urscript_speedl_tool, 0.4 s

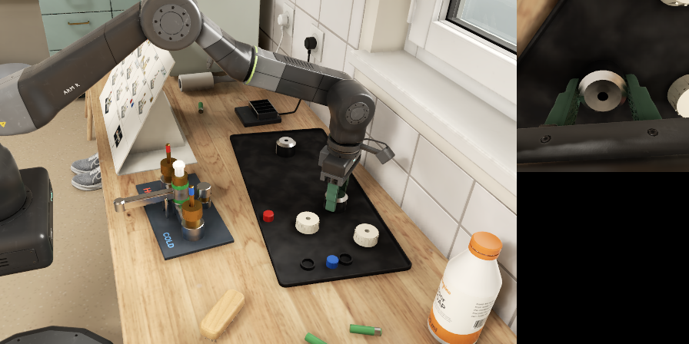R 192 642 854, 0 100 0, -48 0 -88, 48. Base. Camera 670, 2 56 83, 100 -4 0

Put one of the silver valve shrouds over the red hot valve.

speedl(in_tool([-0.057, 0.024, -0.105, 0.00, 0.00, -0.17]), a=5)
rq_move(167)
set_base([0.000, 0.000, 0.000])
